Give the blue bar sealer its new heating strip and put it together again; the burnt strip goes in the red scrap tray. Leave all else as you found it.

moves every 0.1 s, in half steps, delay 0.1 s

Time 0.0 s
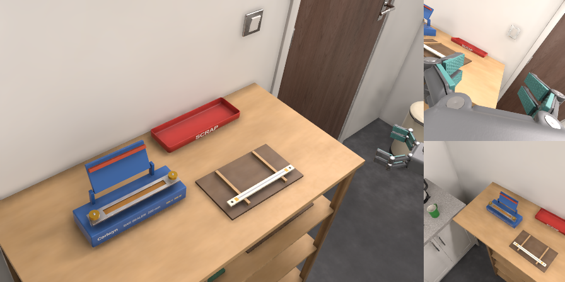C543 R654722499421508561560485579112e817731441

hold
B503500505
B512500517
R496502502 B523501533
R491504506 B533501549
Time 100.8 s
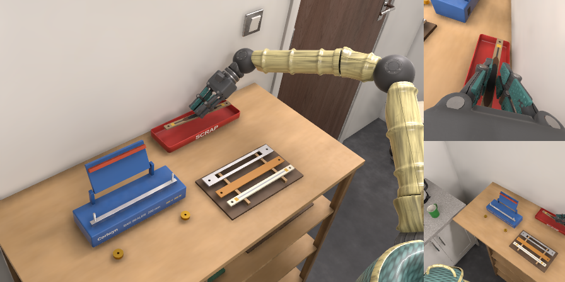C543 R512744550436561453440499580019e652675523

hold
R500500497
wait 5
R500498497
hold
hold
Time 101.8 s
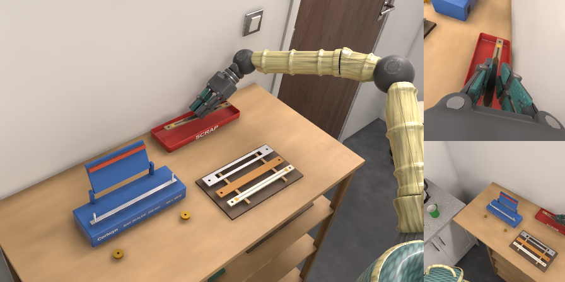C543 R512745549436561453440499580019e652675524

hold
R499506494500502500500
R499514492
R500522493
R499528494498500499500
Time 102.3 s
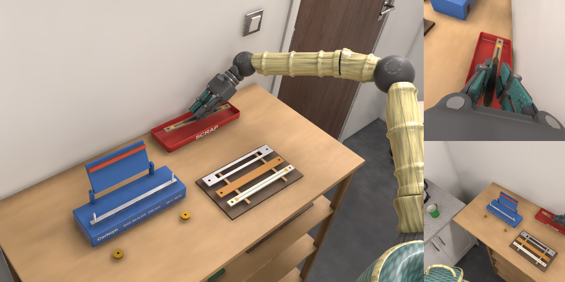C543 R512747549436561454441499581019e652676524

R499530494
R500526497
R501516498
R501510498
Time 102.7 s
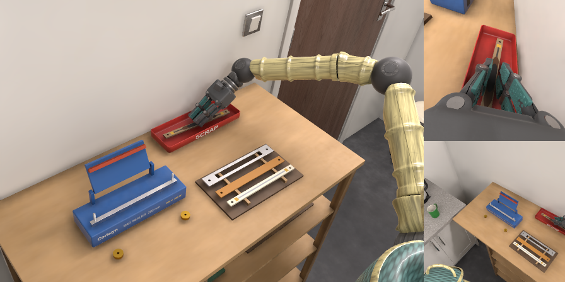C543 R512753548436561454441500581019e651678525

R500506497
hold
hold
hold
R500498500501500498515
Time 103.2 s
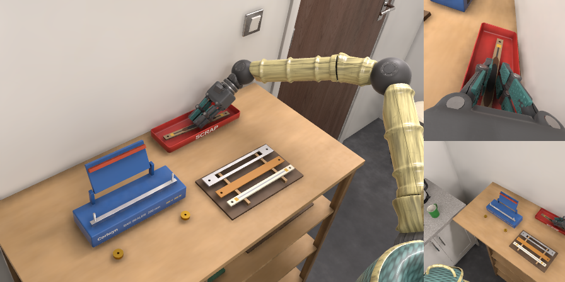C543 R512754548436561454441500581019e651678525

hold
hold
R500500497
hold
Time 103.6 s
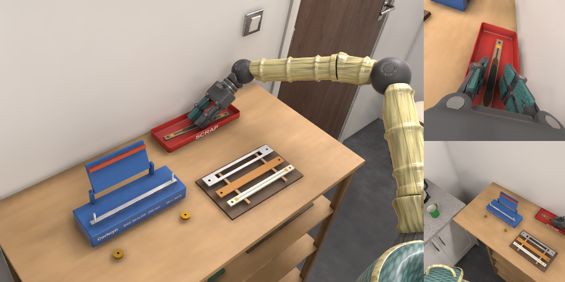C543 R512754548436562454441500581034e651678525

hold
hold
R500486500
R501470498
R503454492
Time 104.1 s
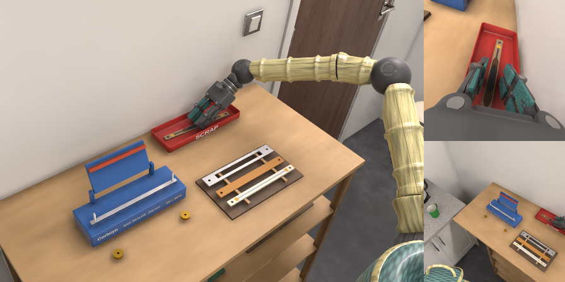C543 R512753548436562454441500581034e651678525

R508448486e519480491
R521454468501498498500
R535468451
R547482431501498498500
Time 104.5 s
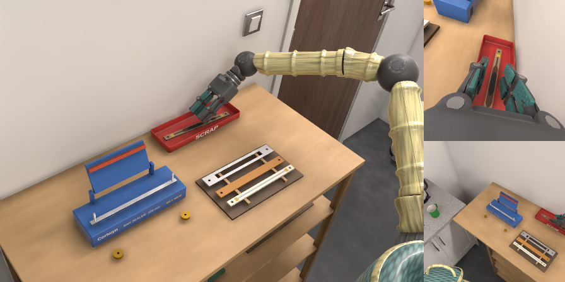C543 R514744545437562454441500581034e655673522

R556492419501498498500
R560498413501498498500
R560500413502498497500e571480480
R561502411
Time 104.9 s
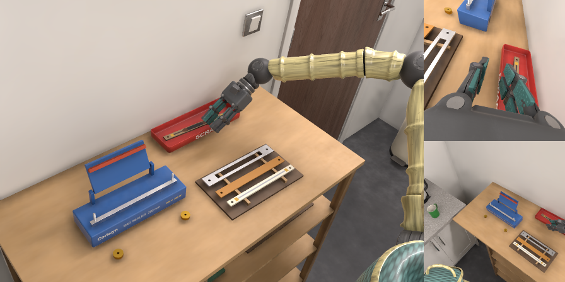C543 R525741529438563454440499580034e670666518

R561502411501496496500
R560500413
R559500412
R560500413501498498500e560482472
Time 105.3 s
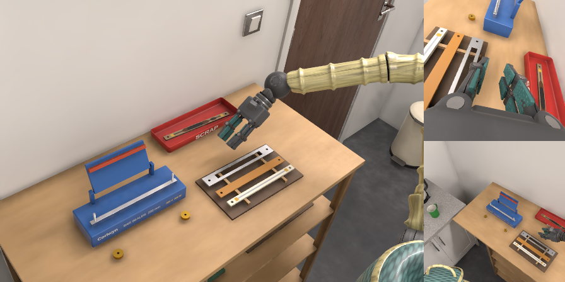C543 R539742510439565454439499579034e684662513

R559502414502496497500e555482471
R545502434e540486475
R529500457e531504491
R522502466500498497500e538542515
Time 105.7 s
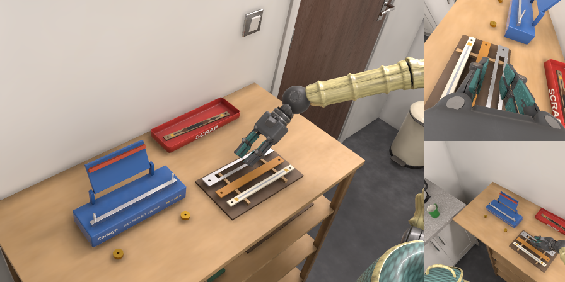C543 R551742493440566454438499579034e696658507

R522502469500498497500e551590542
R523502472e553604546
R528504461e552612540
R533508447501500498500e550618536
